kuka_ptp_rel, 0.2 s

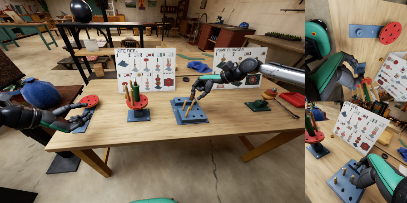R joints 114 73 -107 99 110 -47 5, 550 -268 927, -12 33 -94, 94 34 -1, 15, tips 15 26 125, 15 68 125, 7 43 74, -10 40 66, -22 39 59. L joints 36 101 -38 130 -72 31 -25, 478 238 933, 67 -73 -14, 9 -10 99, 32, tips 15 -24 124, 24 -70 126, 6 -71 125, -10 -40 66, -22 -39 59. Torso joints 196. Base. Head -5 32. Camera 169 -8 1249, 73 -7 -68, -9 -100 2

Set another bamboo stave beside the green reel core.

R: PTP_REL {A1 -2.70, A2 -0.24, A3 -0.25, A4 -0.80, A5 0.57, A6 2.27, A7 -2.25}
R: GRIP(14.8)
L: PTP_REL {A1 0.00, A2 0.04, A3 0.01, A4 0.05, A5 -0.03, A6 -0.03, A7 0.05}
